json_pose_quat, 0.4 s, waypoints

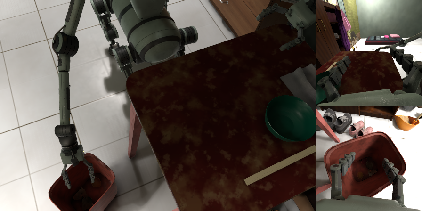R 692 -560 332, 66 -10 -74, -16 -99 0, 85. L 614 205 840, 13 -99 -7, -98 -14 16, 116. Camera 1017 -394 1489, -41 21 -89, 40 92 4
{"right": {"position": [0.692, -0.560, 0.332], "rotation": [0.027, 0.931, -0.074, 0.357], "gripper": 0.085}, "left": {"position": [0.614, 0.205, 0.840], "rotation": [0.492, 0.587, -0.437, 0.473], "gripper": 0.116}}

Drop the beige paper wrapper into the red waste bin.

{"right": {"position": [0.684, -0.559, 0.417]}}
